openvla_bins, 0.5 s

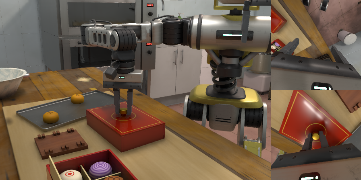R -35 60 831, -1 95 30, -99 -4 11, 25. L 319 -121 646, -1 95 30, 96 9 -27, 110. Base. Camera 386, 1 -95 -30

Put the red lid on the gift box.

128 122 126 128 128 128 115 128 128 128 128 128 128 255 128 128 128
